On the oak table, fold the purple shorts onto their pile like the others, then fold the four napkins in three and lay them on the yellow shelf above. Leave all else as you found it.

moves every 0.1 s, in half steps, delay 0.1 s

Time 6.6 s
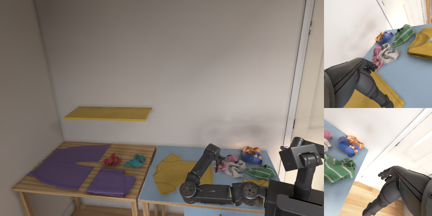C521 R701727574500600500545500589081t513490603i518589604m503589605r489590602l476588586e740687495 L583734576500600500455500411081t513510603i518411604m503410605r489410602l476412586e528723504

R500498496 L500498498
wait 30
R502500498
hold
Re500498502 L502500496e500494498
Re500494502 Le499490494
Re502490502 Le499486492
R500500496e502490504 Le499484492
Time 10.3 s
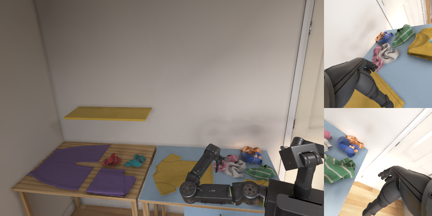C521 R701727574500600500545500589081t513490603i518589604m503589605r489590602l476588586e740686495 L584734576500600500455500411081t513510603i518411604m503410605r489410602l476412586e528722504

Re502488504 Le499480490
Re502486504 Le497476490
R500500498e502484504 Le497474488
Re502482504 Le497470488
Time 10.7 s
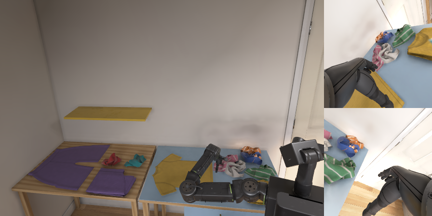C521 R701727574500600500545500589081t513490603i518589604m503589605r489590602l476588586e741684495 L584734576500600500455500411081t513510603i518411604m503410605r489410602l476412586e528719502

Re502480504 Le497466486
Re504480504 L500500498e497464486
Re503478506 Le499462486
Re501476506 Le499458486
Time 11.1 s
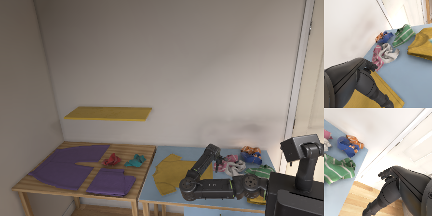C521 R701727574500600500545500589081t513490603i518589604m503589605r489590602l476588586e741681496 L584734576500600500455500411081t513510603i518411604m503410605r489410602l476412586e528713500

Re501474506 Le499454486
Re501474506 Le499452488
Re499474506 Le499450488
Re499474506 L500498496e499448490
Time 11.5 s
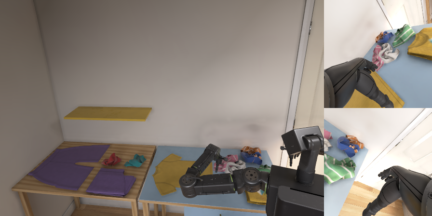C521 R701727574500600500545500589081t513490603i518589604m503589605r489590602l476588586e742676497 L584734576500600500455500411081t513510603i518411604m503410605r489410602l476412586e527705497

Re499474506 Le499448492
Re497472506 Le499446494
Re497474506 Le498448496
Re497476506 Le500450498
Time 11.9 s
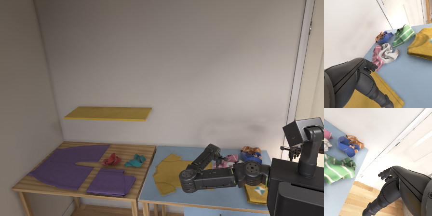C521 R701727574500600500545500589081t513490603i518589604m503589605r489590602l476588586e742671498 L584734576500600500455500411081t513510603i518411604m503410605r489410602l476412586e527696496

Re497476506 Le500450500
Re495476506 Le500448502
Re495478506 L500498496e500450504
Re496480504 Le502456504
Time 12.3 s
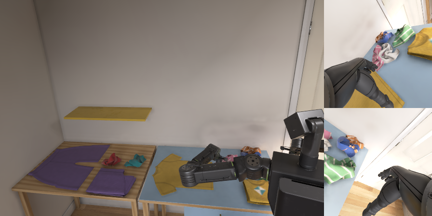C521 R701727574500600500545500589081t513490603i518589604m503589605r489590602l476588586e741667499 L584734576500600500454500411081t513510603i518411604m503410605r489410602l476412586e527687495

Re495478506 Le501454506
Re493478505 Le501450508
Re493478505 Le501448510
R500498496e494478503 Le503450512
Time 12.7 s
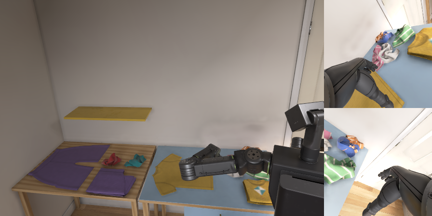C521 R701727574500600500545500589081t513490603i518589604m503589605r489590602l476588586e741663499 L584734576500600500454500411081t513510603i518411604m503410605r489410602l476412586e527679496

Re492478503 Le503450514
Re492480503 Le503456514
Re494484503 Le503462512
Re494488503 Le503470510
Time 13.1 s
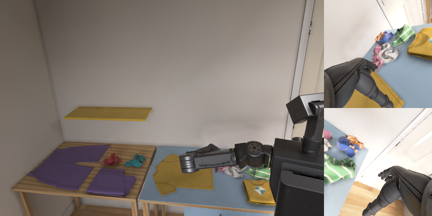C521 R701727574500600500545500589081t513490603i518589604m503589605r489590602l476588586e740659500 L584734576500600500455500411081t513510603i518411604m503410605r489410602l476412586e528670498

Re494488501 L500496498e503474510
L500496496e503478510
Le501480508
hold
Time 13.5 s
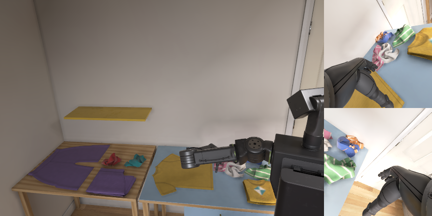C521 R701727574500600500545500589081t513490603i518589604m503589605r489590602l476588586e739657500 L583734576500600500454500411081t513510603i518411604m503410605r489410602l476412586e528666500

R500496496e496494502 Le501488506
hold
hold
L500496498
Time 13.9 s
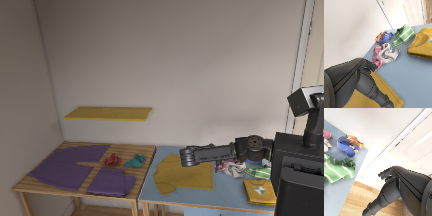C521 R701727574500600500545500589081t513490603i518589604m503589605r489590602l476588586e738655500 L583734575500600500455500411081t513510603i518411604m503410605r489410602l476412586e528663500

R502498498
hold
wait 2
B498502502
B490508511
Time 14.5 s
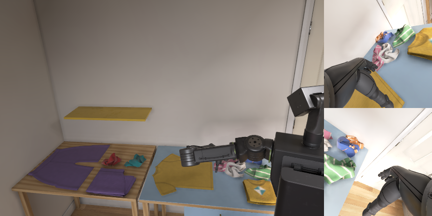C521 R701727574500600500545500589081t513490603i518589604m503589605r489590602l476588586e738655500 L583734575500600500454500411081t513510603i518411604m503410605r489410602l476412586e528663500

B479516523
B468524535
B459530545
B453534551
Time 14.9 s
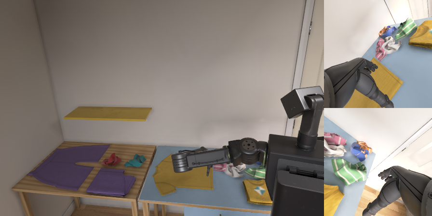C521 R680727573500600500538500592081t513490603i518589604m503589605r489590602l476588586e726655502 L562734565500600500462500408081t513510603i518411604m503410605r489410602l476412586e516663488

B452535552
B453533550
B458530545
B466525537
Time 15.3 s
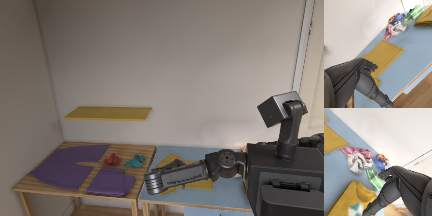C521 R636727564501600500523500597081t513490603i518589604m503589605r489590602l476588586e694655502 L521734539501600500476500403081t513510603i518411604m503410605r489410602l476412586e489663456

B477517526
B489509513
hold
hold
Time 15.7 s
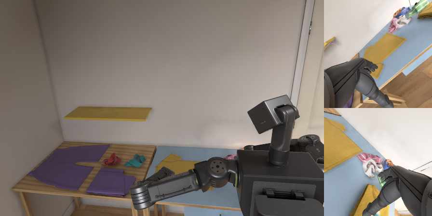C521 R619727559501600500517500599081t513490603i518589604m503589605r489590602l476588586e677655500 L506734525501600501483501402081t513510603i518411604m503410605r489410602l476412586e476663438

hold
hold
hold
hold
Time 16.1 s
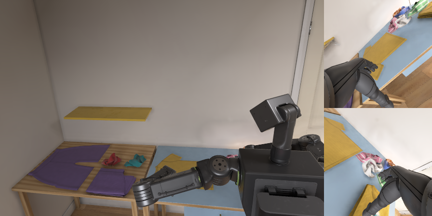C521 R620727560500600500517500599081t513490603i518589604m503589605r489590602l476588586e677655500 L507734527500600500483500402081t513510603i518411604m503410605r489410602l476412586e477663439

hold
hold
hold
hold
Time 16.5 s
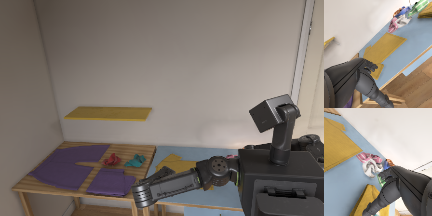C521 R620727560500600500517500599081t513490603i518589604m503589605r489590602l476588586e677655500 L507734527500600500483500402081t513510603i518411604m503410605r489410602l476412586e476663439

hold
hold
L500500496
L501504492502498502500e505516490
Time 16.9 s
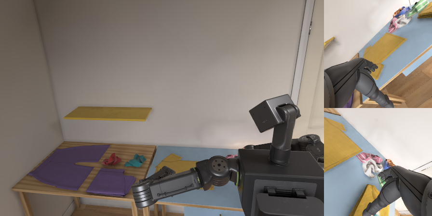C521 R620727560500600500517500599081t513490603i518589604m503589605r489590602l476588586e677655500 L507734527500600500483500402081t513510603i518411604m503410605r489410602l476412586e477663438

L502512484501496506500e513538475
L508524477503494506500e526568458
L529534475505494507500e543598452
L560540482508494505500e567628456
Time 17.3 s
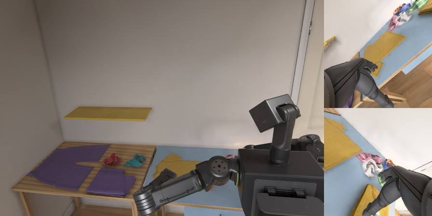C521 R620727560500600500517500599081t513490603i518589604m503589605r489590602l476588586e677655500 L507737524497600501485501401081t513510603i518411604m503410605r489410602l476412586e479669434

L600536500512496503500e593652473
L644520524516498500500e621664498
L682492548521502494500e644662528
L706456567525504490500e661648558
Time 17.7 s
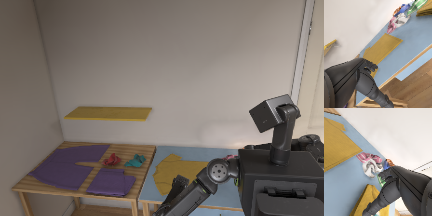C521 R620727560500600500517500599081t513490603i518589604m503589605r489590602l476588586e677655500 L525743526495600508488508401081t513510603i518411604m503410605r489410602l476412586e493694429

L712422573529506489500e667620579
L698396568529508489500e660590588
L669386555529508491500e640558584
L629396537523506490500e610534569
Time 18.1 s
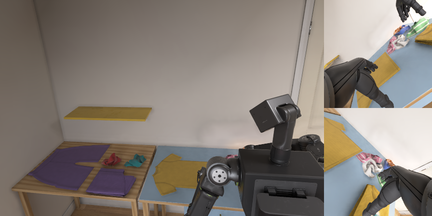C521 R620727560500600500517500599081t513490603i518589604m503589605r489590602l476588586e677655500 L561729539502597524485524404081t513510603i518411604m503410605r489410602l476412586e522717441

L584424520517504494500e574516547
L543456508e538508526
L516482502504502498500
hold
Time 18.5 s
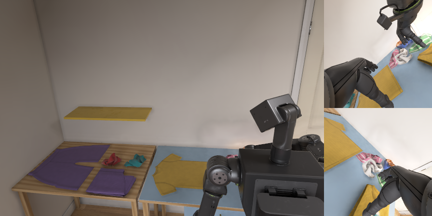C521 R620727560500600500517500599081t513490603i518589604m503589605r489590602l476588586e677655500 L575717543505594533484533407081t513510603i518411604m503410605r489410602l476412586e537721450

hold
hold
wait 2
L500500496
hold
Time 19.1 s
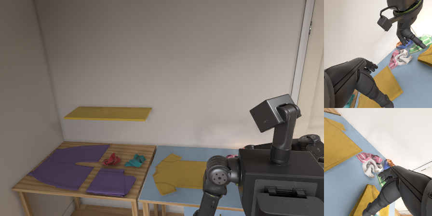C521 R620727560500600500517500599081t513490603i518589604m503589605r489590602l476588586e677655500 L576717544506594533484534407081t513510603i518411604m503410605r489410602l476412586e537721451

L500498496
L500498496
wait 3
R497500494498502504500
R485506486493504513500
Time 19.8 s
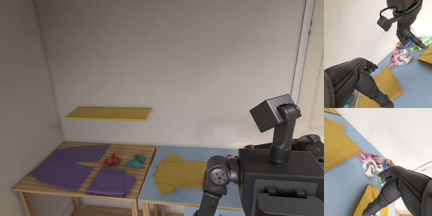C521 R620727560500600500517500599081t513490603i518589604m503589605r489590602l476588586e677655500 L576717543506594533484534407081t513510603i518411604m503410605r489410602l476412586e537721450

R465514472483510530500
R440516456473520554500
R417510442460530574500
R398496434448540595500
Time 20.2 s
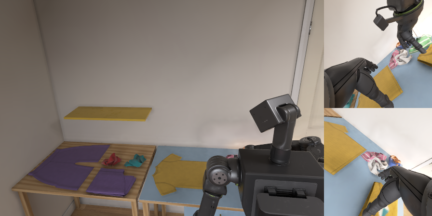C521 R614729556484598491522512597081t513490603i518589604m503590605r489590602l476588586e678659499 L576717543506594533484534407081t513510603i518411604m503410605r489410602l476412586e537721450

R388470435437552612500
R390434449427564627500e530578463
R410396475416576640500e533582453
R451362511407588652500e536588441
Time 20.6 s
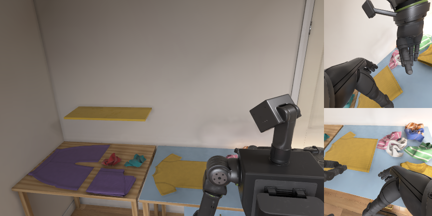C521 R596726545433570475526553581081t513490603i518589604m503590605r489590602l476588586e682670495 L576717543506594533484534407081t513510603i518411604m503410605r489410602l476412586e537721450

R505344551393598662500e535596427
R554346580378606675500e521612414
R568376581363604687500
R570412565356596699500
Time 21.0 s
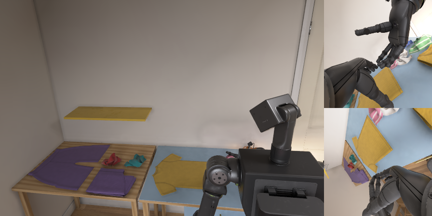C521 R588696551407469520473594521081t513490603i518589604m503590605r489590602l476588586e688686484 L576717543506594533484534407081t513510603i518411604m503410605r489410602l476412586e537721450

R596442546361586705500
R654470529371582704500e423618384
R708506507384582696500e442594380
R731544477397580683500e455574383
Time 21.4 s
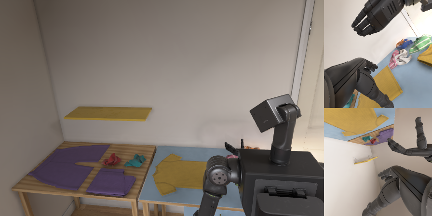C521 R607682565499460592401513505081t513490603i518589604m503590605r489590602l476588586e679707467 L576717543506594533484534407081t513510603i518411604m503410605r489410602l476412586e537721450

R719578441407576666500e459558385
R684598412417568649500e465546390
R643602392427562631500e468534398
R606594382435556612500e471526411
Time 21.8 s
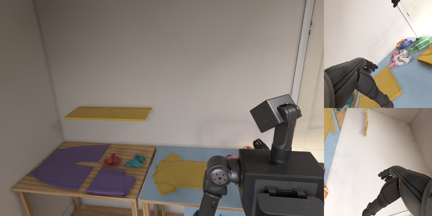C521 R647696558541544580444443560081t513490603i518589604m503590605r489590602l476588586e674718447 L576717543506594533484534407081t513510603i518411604m503410605r489410602l476412586e537721451

R576580383445548593500e475518423
R553562393453540574500e480510436
R535546411462530555500e485506450
R521528434474522538500e487504467
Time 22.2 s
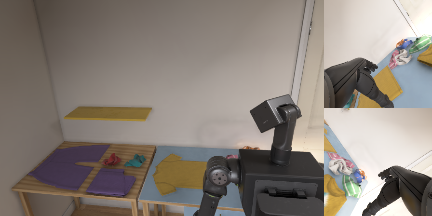C521 R661711539521584550495450587081t513490603i518589604m503590605r489590602l476588586e671721432 L576717543506594533484534407081t513510603i518411604m503410605r489410602l476412586e537721451

R510516459484514521500
hold
R501500492
hold
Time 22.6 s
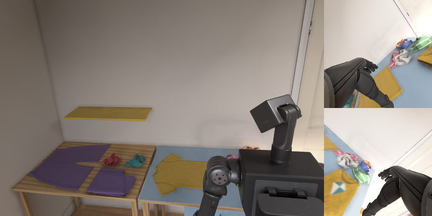C521 R665717528506594534516465592081t513490603i518589604m503590605r489590602l476588586e669722428 L576717543506594533484534407081t513510603i518411604m503410605r489410602l476412586e537722451

hold
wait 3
R498498496
hold
hold
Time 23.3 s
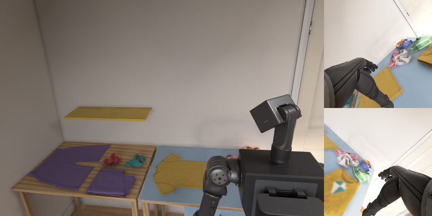C521 R665717528507594534516466593081t513490603i518589604m503590605r489590602l476588586e669722428 L576717543506594533484534407081t513510603i518411604m503410605r489410602l476412586e537722451

hold
hold
B500501500
B500505500
B500509500
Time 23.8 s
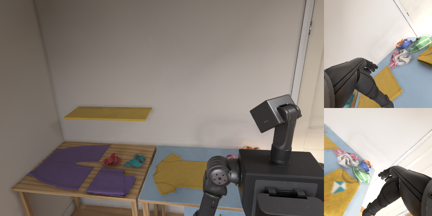C521 R664717527506594534516466593081t513490603i518589604m503590605r489590602l476588586e669722427 L576717543506594533484534407081t513510603i518411604m503410605r489410602l476412586e537722451

B500513500
R496498500500500500500 B500517500
B500522500
B500526500
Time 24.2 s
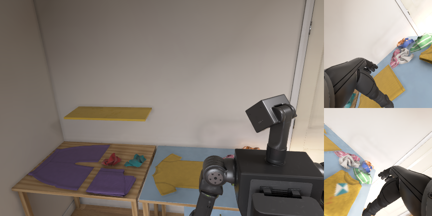C521 R661717528506594534516466593081t513490603i518589604m503590605r489590602l476588586e664722428 L572717544505594534484534407081t513510603i518411604m503410605r489410602l476412586e532722452

B500530500
R496498498 B500533500
B500537500
B500541500
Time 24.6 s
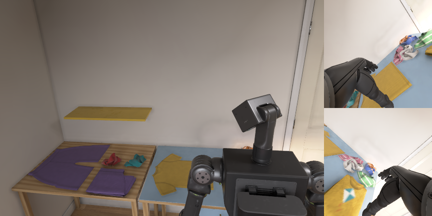C521 R649717530506594534516466593081t513490603i518589604m503590605r489590602l476588586e651722431 L560717546505594534484534407081t513510603i518411604m503410605r489410602l476412586e519722454

B500544500
B500547500
B500551500
B500554500
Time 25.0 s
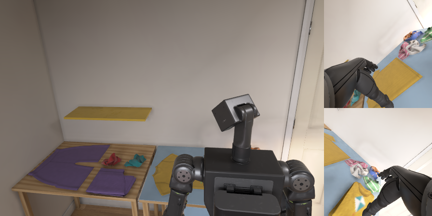C521 R631717533506594534516466593081t513490603i518589604m503590605r489590602l476588586e633722434 L542717549506594534484534407081t513510603i518411604m503410605r489410602l476412586e501722457

B500556500
B500559500
B500562500
B500564500
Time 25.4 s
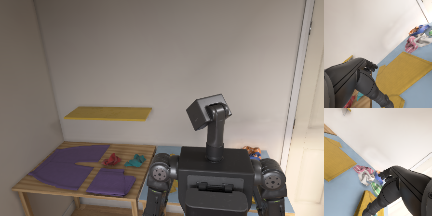C521 R604717538506594534516466593081t513490603i518589604m503590605r489590602l476588586e608722438 L516717554506594534484534407081t513510603i518411604m503410605r489410602l476412586e477722461

B500565500
B500567500
B500569500
B500570500
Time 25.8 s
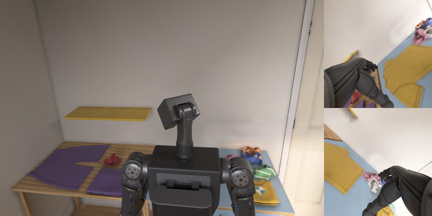C521 R580717542506594534516466593081t513490603i518589604m503590605r489590602l476588586e581722443 L491717558506594533484534407081t513510603i518411604m503410605r489410602l476412586e449722466

B500571500
B500572500
B500572500
B500572500
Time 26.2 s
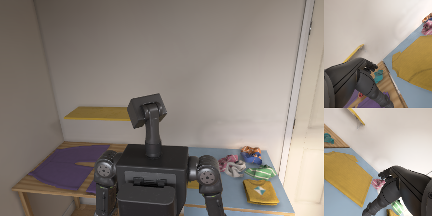C521 R546717548506594534516466593081t513490603i518589604m503590605r489590602l476588586e550722448 L457717564506594533484534407081t513510603i518411604m503410605r489410602l476412586e418722472

B500572500
B500572500
B500572500
B500571500
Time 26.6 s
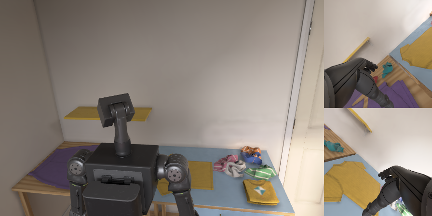C521 R515717554506594534516466593081t513490603i518589604m503590605r489590602l476588586e519722454 L426717570506594533484534407081t513510603i518411604m503410605r489410602l476412586e387722477

B500570500
B500569500
B500567500
B500565500
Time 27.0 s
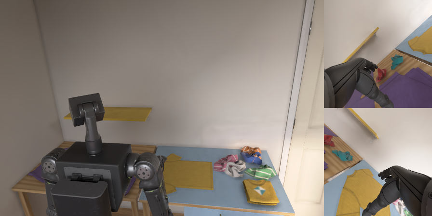C521 R484717559506594534516466593081t513490603i518589604m503590605r489590602l476588586e489722459 L396717575506594533484534407081t513510603i518411604m503410605r489410602l476412586e357722482

B500563500
B500561500
B500559500
B500557500
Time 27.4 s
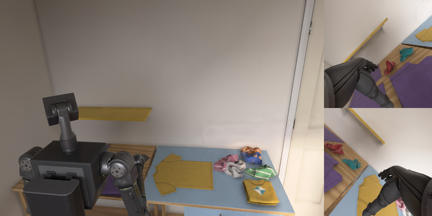C521 R457717564506594534516466593081t513490603i518589604m503590605r489590602l476588586e462722464 L369717580506594533484534407081t513510603i518411604m503410605r489410602l476412586e330722487

B500554500
B500550500
B500547500
B500544500
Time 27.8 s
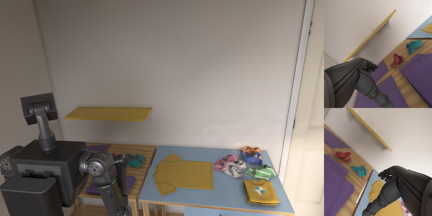C521 R434717568506594534516466593081t513490603i518589604m503590605r489590602l476588586e439722468 L345717584506594533484534407081t513510603i518411604m503410605r489410602l476412586e307722491

B500540500
B500537500
B500533500
B500529500
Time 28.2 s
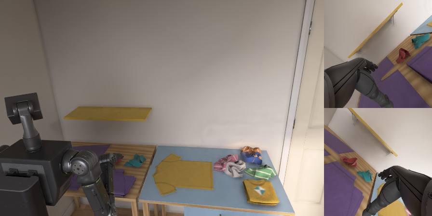C521 R416717571506594534516466593081t513490603i518589604m503590605r489590602l476588586e421722471 L328717587506594533484534407081t513510603i518411604m503410605r489410602l476412586e289722494

B500525500
B500521500
B500517500
B500513500
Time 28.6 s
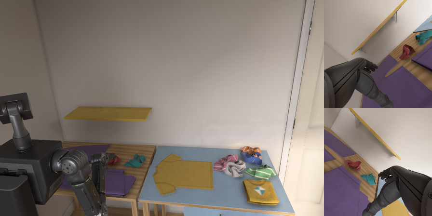C521 R406717573506594534516466593081t513490603i518589604m503590605r489590602l476588586e410722473 L317717589506594533484534407081t513510603i518411604m503410605r489410602l476412586e278722496

B500509500
hold
hold
hold
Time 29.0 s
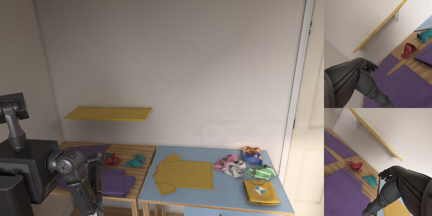C521 R401717574506594534516466593081t513490603i518589604m503590605r489590602l476588586e406722474 L312717590506594533484534407081t513510603i518411604m503410605r489410602l476412586e274722497

R500508482500498500500
R493516467502494500500
R487530444502492500500
R485542430504488500500
